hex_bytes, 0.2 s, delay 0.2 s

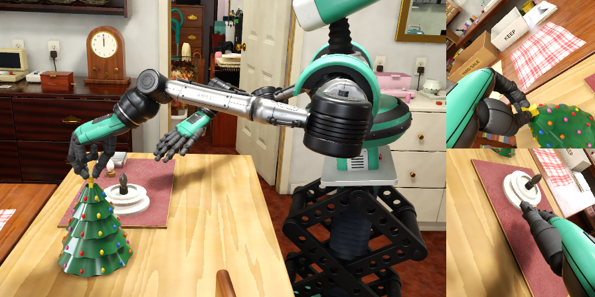R -77 464 1170, -4 100 6, -78 0 -62, 28, tips 56 104 74, 27 141 100, 5 153 102, -18 145 97, -40 123 85. L -248 346 779, -15 99 -2, 98 15 10, 2, tips 17 -39 124, 22 -57 125, 9 -56 125, -10 -43 56, -22 -42 50. Base. Camera 545, 1 34 94, 100 -4 0

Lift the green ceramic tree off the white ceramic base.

809834815800800800B5E8008008008008008008008008008008008008008008008067EC7AE800800800EAB7FE8138087FC7D58018027E3801800800800800800800800800800
